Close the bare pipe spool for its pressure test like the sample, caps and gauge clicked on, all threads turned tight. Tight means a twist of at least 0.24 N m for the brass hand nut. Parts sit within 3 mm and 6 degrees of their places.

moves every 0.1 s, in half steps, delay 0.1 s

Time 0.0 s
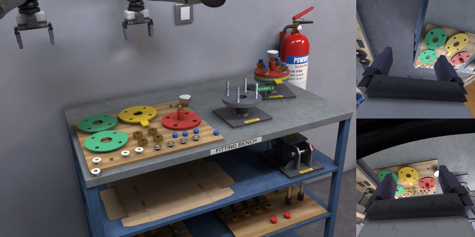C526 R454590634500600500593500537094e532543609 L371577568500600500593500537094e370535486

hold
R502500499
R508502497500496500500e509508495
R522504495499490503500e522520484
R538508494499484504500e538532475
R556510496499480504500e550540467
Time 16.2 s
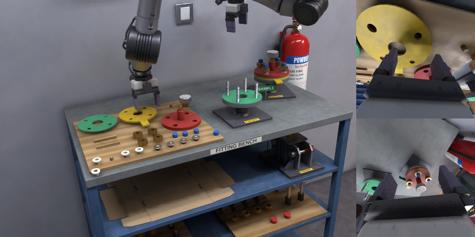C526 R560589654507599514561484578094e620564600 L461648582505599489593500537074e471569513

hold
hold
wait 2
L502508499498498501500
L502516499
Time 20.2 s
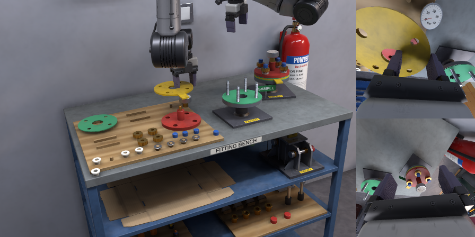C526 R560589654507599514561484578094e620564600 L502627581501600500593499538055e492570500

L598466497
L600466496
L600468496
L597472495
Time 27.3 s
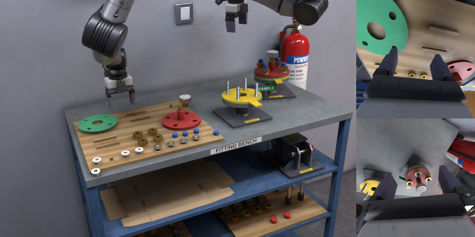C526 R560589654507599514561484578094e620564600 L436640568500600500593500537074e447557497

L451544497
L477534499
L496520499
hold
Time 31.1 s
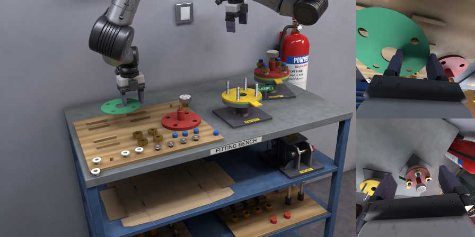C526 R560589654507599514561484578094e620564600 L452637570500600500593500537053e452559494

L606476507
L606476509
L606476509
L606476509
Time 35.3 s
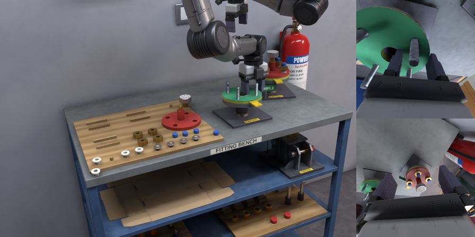C526 R560589654507599514561484578094e620564600 L564636578500600500593500537053e518569514

L499500498500500500521
hold
L500500500
hold
hold
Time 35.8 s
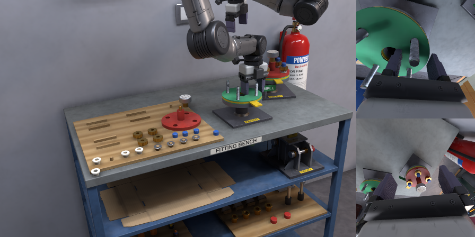C526 R560589654507599514561484578094e620564600 L564636578500600500593500537057e518569514

hold
hold
hold
L500490500
L500474500
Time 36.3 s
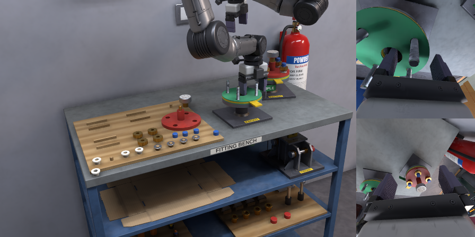C526 R560589654507599514561484578094e620564600 L564636578500600500593500537074e518569514

L491452497500500500474
L479426494e484504476
L456418489e469506470
L429432484
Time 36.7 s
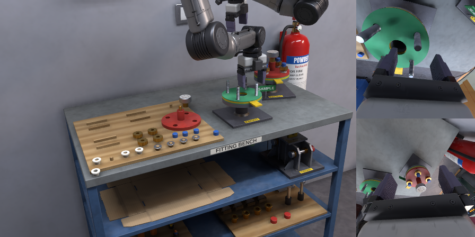C526 R560589654507599514561484578094e620564600 L562626577500600500593500537074e517569510

L408458478
L395484476
L394506474
L393520475
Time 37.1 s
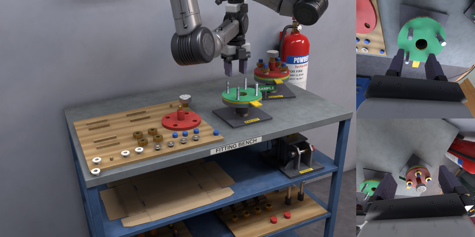C526 R560589654507599514561484578094e620564600 L544616573500600500593500537048e505570501

L395530476e421494465
L397534475e422492467
L399536477e427488470
L399538475
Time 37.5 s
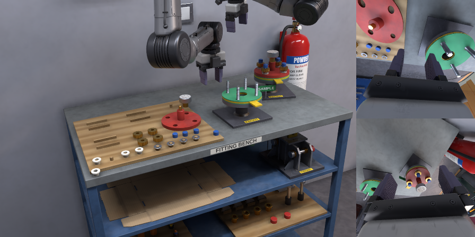C526 R560589654507599514561484578094e620564600 L521621568500600500593500537048e488569493

L401542476500498500500
L408548478
L429548484
L457540491
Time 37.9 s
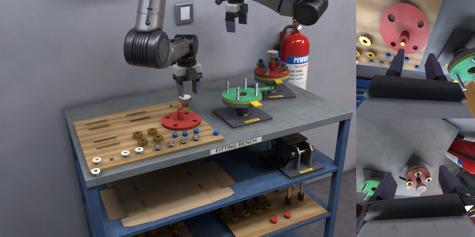C526 R560589654507599514561484578094e620564600 L500631563500600500593500537048e474565488

L482526496
L496512499
L500502500
hold
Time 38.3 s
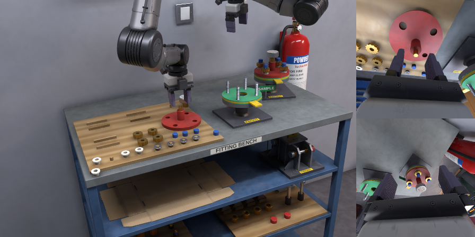C526 R560589654507599514561484578094e620564600 L494637561500600500593500537048e471564487

hold
L500518500
L500536500
L502550499
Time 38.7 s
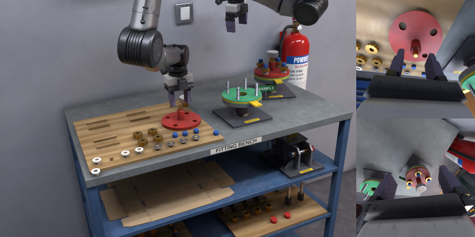C526 R560589654507599514561484578094e620564600 L494638561500600500593500537048e472565488

L502558499
L500548500
L500530500
hold
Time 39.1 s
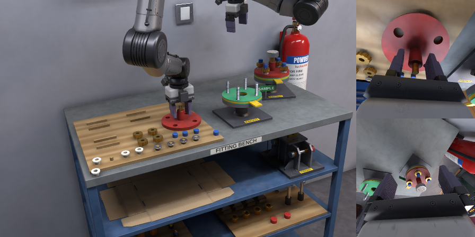C526 R560589654507599514561484578094e620564600 L494648561500600500593500537048e475566491

hold
L500500500
L500500500500500500460
L500500500500500500460
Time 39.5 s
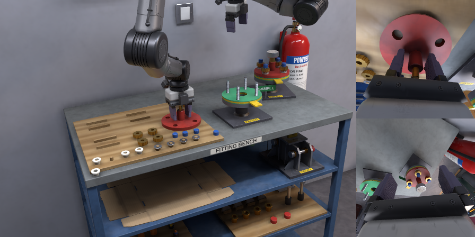C526 R560589654507599514561484578094e620564600 L494651561500600500593500537048e475567492

L500500500500500500460
L500500500500500500460
L500500500500500500466
hold
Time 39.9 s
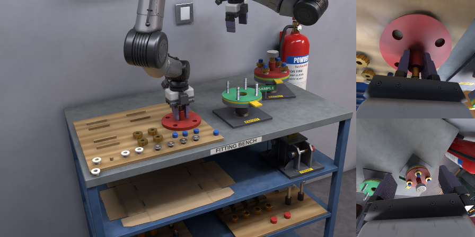C526 R560589654507599514561484578094e620564600 L494651561500600500593500537028e475567492

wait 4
L500486500
L502466499
L508432504
L514396510e485490482
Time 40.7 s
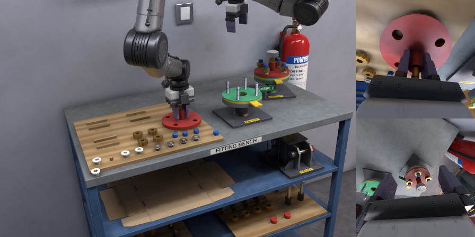C526 R560589654508599514561484578094e620564600 L495649561500600499593500537028e475566491

L529388511
L546396512
L564410515
L578420518
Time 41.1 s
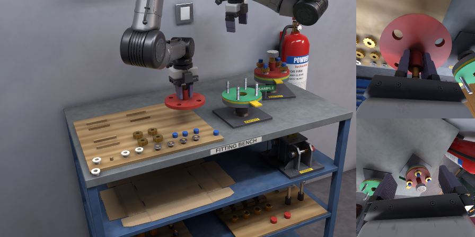C526 R560589654507599514561484578094e620564600 L500629562499600500593501537028e474565487

L587434522
L594446522
L598456522
L598462522
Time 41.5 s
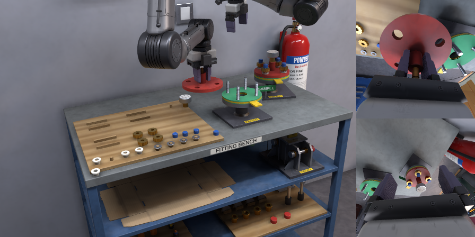C526 R560589654507599514561484578094e620564600 L516617565499600500593501537028e486568491

L600466522
L600472522e568504539
L598486522
L587498522
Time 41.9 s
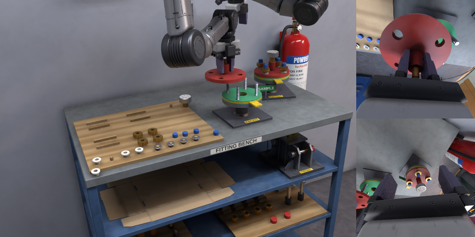C526 R560589654508599514561484578094e620564600 L540611570500600500593501537028e502570499

L559510512
L527516504
L504510501
L499500503
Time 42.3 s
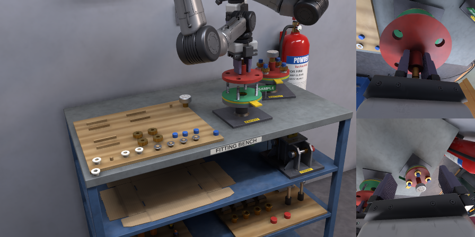C526 R560589654508599514561484578094e620564600 L553615573500600500593500537028e511570503

hold
hold
hold
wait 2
L500496500
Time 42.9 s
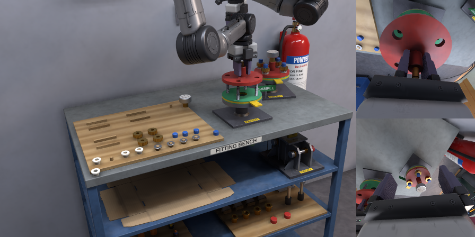C526 R560589654507599514561484578094e620564600 L553616573500600500593500537028e511570504

L500502500
L500504500
L501506502
L501518502
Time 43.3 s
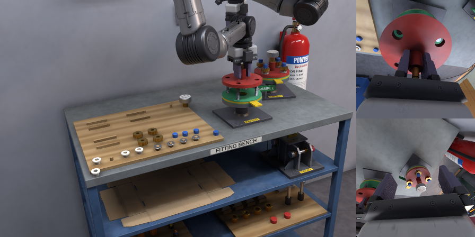C526 R560589654507599514561484578094e620564600 L553618573500600500593500537028e510570504

L500528500
L500532500
L500530500
L501518502
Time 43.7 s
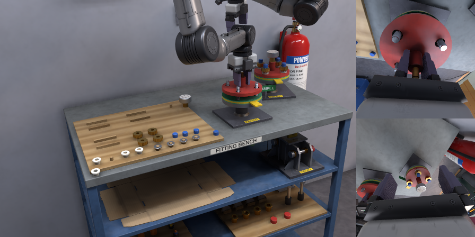C526 R560589654507599514561484578094e620564600 L553627573500600500593500537028e510570504

L501506502
hold
hold
hold
L500490500
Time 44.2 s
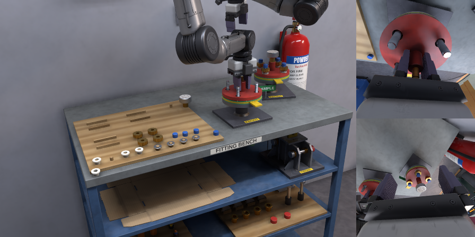C526 R560589654507599514561484578094e620564600 L553630573500600500593500537028e510570505

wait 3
L501492502
L501494502
hold
hold
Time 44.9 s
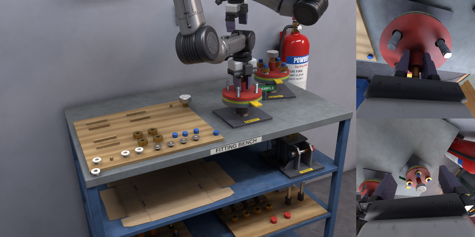C526 R560589654507599514561484578094e620564600 L553631573500600500593500537028e510570505

L500502500500500500520
hold
hold
hold
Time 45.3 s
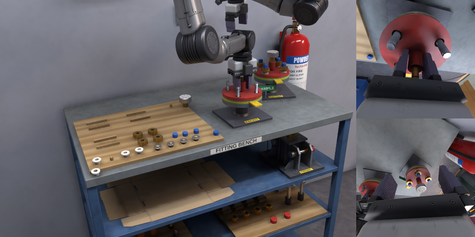C526 R560589654507599514561484578094e620564600 L553630574500600500593500537037e510570505

hold
hold
L499492498
L499476498
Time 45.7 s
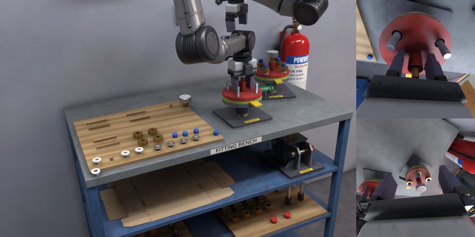C526 R560589654507599514561484578094e620564600 L553631573500600500593500537048e510570505

L497452497498500501490e494500494
L489426493
L476414485
L460416469
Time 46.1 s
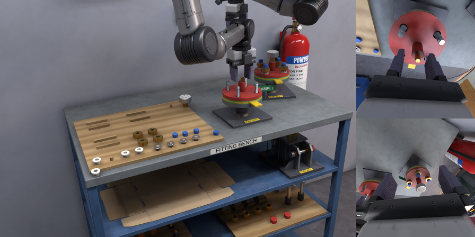C526 R560589654507599514561484578094e620564600 L551618572500600500593500537043e509570504

L441434456
L425458447
L417482441e428488435
L414502438e419482434
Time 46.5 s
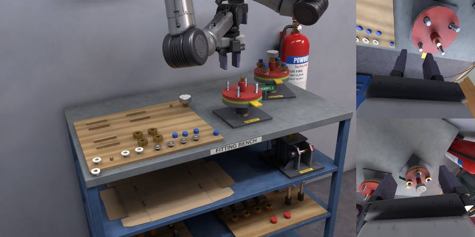C526 R560589654507599514561484578094e620564600 L538606563500600500593500537038e501569493

L412518439
L417528439
L417532441
L417534441
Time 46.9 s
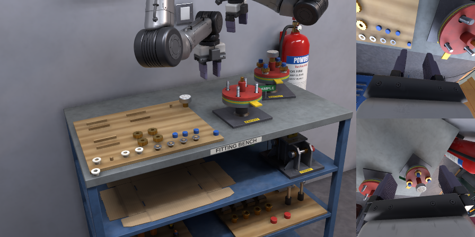C526 R560589654507599514561484578094e620564600 L522609551500600499593500537038e484563479

L417536441
L420538442e424450454
L420538442e424448462
L420536442
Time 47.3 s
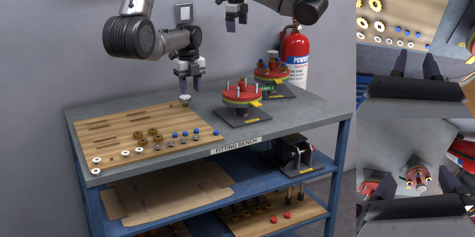C526 R560589654507599514561484578094e620564600 L502618537500600499593500537038e468553467

L419536440
L420538442
L420540444
L422544444
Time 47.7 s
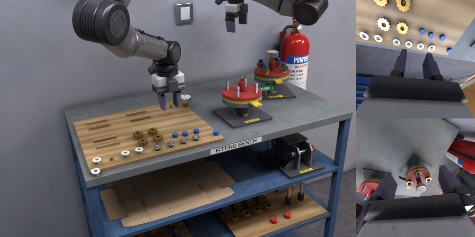C526 R560589654507599514561484578094e620564600 L484626524500600499593500537038e454542461

L422548444
L427550446
L431558451
L439566457
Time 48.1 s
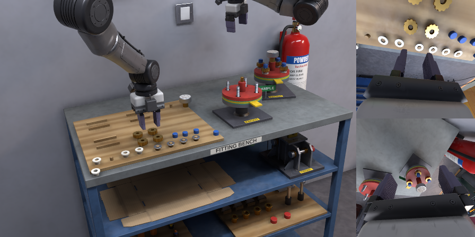C526 R560589654507599514561484578094e620564600 L467637512500600499593500537038e446534459

L458562468
L480548484
L494530494
L498512501
